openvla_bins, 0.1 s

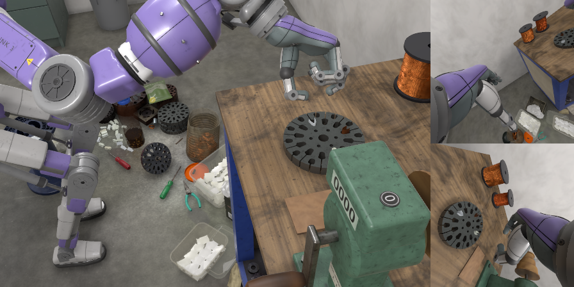R 165 -69 684, 21 97 9, 97 -22 12, 16, tips 18 25 107, 17 69 108, 7 43 74, -10 40 66. L -95 -377 924, 8 70 71, -98 19 -7, 96, tips 15 12 123, 21 -106 124, 4 -106 125, -13 -107 122. Camera 589, -8 -70 -71

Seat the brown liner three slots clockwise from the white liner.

done
